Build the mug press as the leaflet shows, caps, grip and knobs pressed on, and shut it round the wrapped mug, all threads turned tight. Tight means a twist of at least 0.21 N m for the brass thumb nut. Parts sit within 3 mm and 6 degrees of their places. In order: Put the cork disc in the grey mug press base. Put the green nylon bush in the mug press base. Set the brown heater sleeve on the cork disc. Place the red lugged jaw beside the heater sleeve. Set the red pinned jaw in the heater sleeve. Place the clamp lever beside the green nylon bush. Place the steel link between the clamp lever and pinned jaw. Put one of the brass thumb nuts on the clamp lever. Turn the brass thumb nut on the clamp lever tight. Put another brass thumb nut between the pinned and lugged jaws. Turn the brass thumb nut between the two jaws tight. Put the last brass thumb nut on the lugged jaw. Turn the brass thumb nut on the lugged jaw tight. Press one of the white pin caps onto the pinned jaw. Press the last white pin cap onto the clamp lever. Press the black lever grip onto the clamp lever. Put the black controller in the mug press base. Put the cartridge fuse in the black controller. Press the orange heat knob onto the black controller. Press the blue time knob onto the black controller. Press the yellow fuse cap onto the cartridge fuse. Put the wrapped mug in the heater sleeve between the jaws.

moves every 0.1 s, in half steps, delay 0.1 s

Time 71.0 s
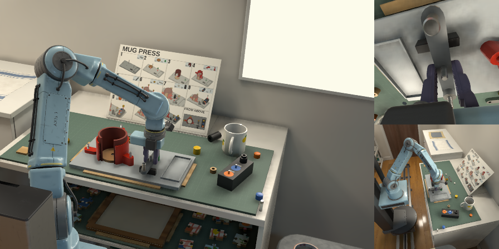C527 R484711592499600499404499528021e417622569

R500500500500500500505
hold
hold
hold
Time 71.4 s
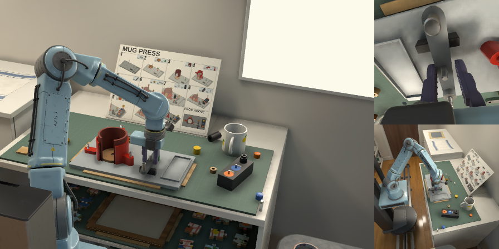C527 R484711592499600499404499528026e417622569

R502500499
R503494498
R502480499498498501500
R500464500
R498456501500500500500
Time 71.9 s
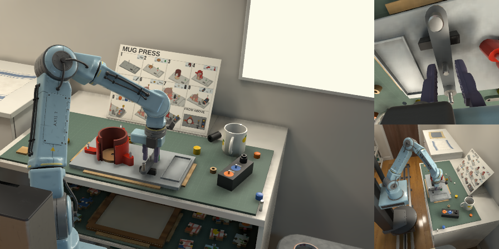C527 R485707592499600498404499528026e417621567

R494456510500494500500
R485468534500476500500
R474478560500458500503
R466484579500444500500
